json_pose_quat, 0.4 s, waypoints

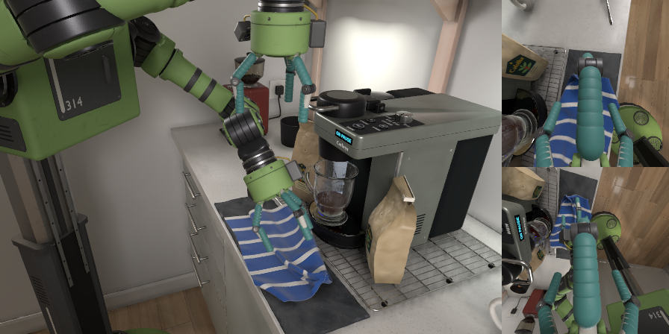R 492 22 357, 0 0 -100, 0 -100 0, 102. L 537 33 114, 58 -25 -77, -23 -96 14, 94. Camera 668 -485 533, -35 82 -46, 92 40 1
{"right": {"position": [0.492, 0.022, 0.357], "rotation": [0.001, -1.000, 0.000, 0.000], "gripper": 0.102}, "left": {"position": [0.537, 0.033, 0.114], "rotation": [0.103, 0.937, -0.088, 0.321], "gripper": 0.094}}

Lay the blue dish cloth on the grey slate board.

{"left": {"position": [0.514, 0.024, 0.147], "rotation": [0.102, 0.938, -0.088, 0.319], "gripper": 0.097}}
